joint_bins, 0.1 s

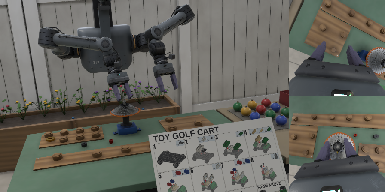R joints 108 15 -105 99 -63 -22 -22, 590 15 174, 62 16 -76, 25 -97 0, 45. L joints 128 38 -126 113 -66 -6 -5, 557 246 182, 47 12 -88, 26 -97 0, 68. Torso joints 341. Base. Camera 1991 -169 581, -94 19 -28, 21 97 -6

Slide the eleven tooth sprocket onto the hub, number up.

126 128 127 128 129 126 128 96 128 128 128 128 128 128 128 185 128 128 128 128
